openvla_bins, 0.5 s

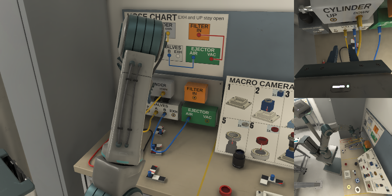R -9 7 1105, 25 61 75, 91 13 -40, 29. Base. Camera 1490, -4 -90 -43

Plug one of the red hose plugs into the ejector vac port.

74 187 126 121 135 126 68 128 128 128
